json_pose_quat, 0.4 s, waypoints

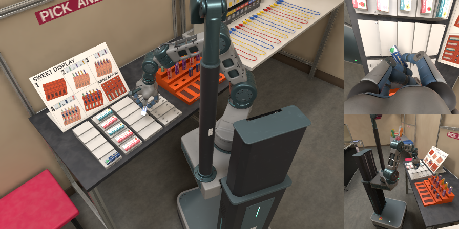R 381 297 952, 15 21 -97, 95 -31 8, 0, tips 0 23 127, 13 0 158, 0 -18 94, -24 0 161. Base. Camera -615 425 1875, 68 -18 -71, -31 -95 -6
{"arm": {"position": [0.381, 0.297, 0.952], "rotation": [0.040, -0.800, -0.586, -0.124], "gripper": 0.000, "thumb": [0.000, 0.023, 0.127], "index": [0.013, 0.000, 0.158], "middle": [0.000, -0.018, 0.094], "ring": [-0.024, 0.000, 0.161]}, "base": [0.000, 0.000, 0.000]}

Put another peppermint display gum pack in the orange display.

{"arm": {"position": [0.429, 0.218, 0.962], "rotation": [-0.054, -0.717, -0.677, -0.160], "thumb": [0.000, 0.028, 0.121], "index": [0.005, 0.000, 0.154], "middle": [0.000, -0.023, 0.095], "ring": [-0.016, 0.000, 0.158]}, "base": [0.000, 0.000, 0.001]}
